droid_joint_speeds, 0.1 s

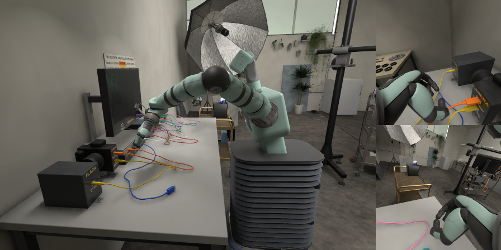R joints 145 83 -130 117 -140 144 -34, 443 -408 141, 29 -40 -87, -82 -58 0, 0, tips 14 32 90, 15 48 92, 5 36 62. L joints 137 68 -131 95 -133 95 -43, 639 390 131, 55 11 -83, 24 -97 3, 11, tips 14 -23 90, 14 -56 92, 6 -37 61. Torso joints 132. Base. Camera 346 1099 423, 10 -96 -27, -99 -10 -2

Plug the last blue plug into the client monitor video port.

[-0.04, 0.00, 0.01, 0.01, 0.00, -0.02, 0.03, 1.00, 0.000, 0.000, 0.000, 0.000, 0.000, 0.000, 0.000, 0.000, 0.000, -0.03, 0.16, 0.10, 0.18, 0.02, 0.74, -0.07, 0.86, 0.000, 0.000, 0.000, 0.000, 0.000, 0.000, 0.000, 0.000, 0.000, 0.006, 0.000, 0.000, 0.00]
